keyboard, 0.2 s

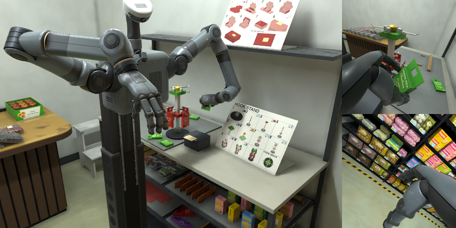R -67 286 716, 0 100 0, 67 0 -74, 96, tips 17 -13 122, 29 106 123, 6 107 125, -18 107 121. L 216 569 1684, -2 70 71, 99 12 -8, 33, tips 16 -11 123, 26 -77 125, 6 -45 64, -13 -42 57. Base. Camera 806, 0 35 94, 100 1 0

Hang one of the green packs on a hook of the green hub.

L> a14 r20 s28 i5 q14 l4 x15
